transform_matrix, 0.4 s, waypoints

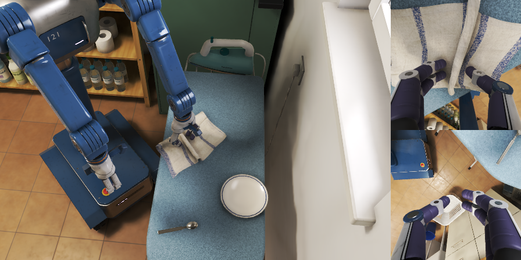R 618 -151 1062, 0 0 -100, 100 0 0, 20, tips 0 -19 145, 12 18 146, -12 18 147. L 564 176 907, 0 3 -100, 5 -100 -3, 34, tips 0 26 145, 12 -25 146, -12 -25 146. Camera 1171 -270 2063, -44 36 -82, 64 77 0
right matrix: 0.002 1.000 0.000 0.618 1.000 -0.002 0.000 -0.151 0.000 0.000 -1.000 1.062; gripper: 0.020; thumb: 0.000 -0.019 0.145; index: 0.012 0.018 0.146; middle: -0.012 0.018 0.147
left matrix: 0.999 0.053 -0.001 0.564 0.053 -0.998 0.026 0.176 0.001 -0.026 -1.000 0.907; gripper: 0.034; thumb: 0.000 0.026 0.145; index: 0.012 -0.025 0.146; middle: -0.012 -0.025 0.146

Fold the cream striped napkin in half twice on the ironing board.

right gripper: 0.021; thumb: 0.000 -0.020 0.145; middle: -0.012 0.018 0.146
left matrix: 0.999 0.035 0.003 0.575 0.035 -0.999 0.025 0.173 0.004 -0.025 -1.000 0.907
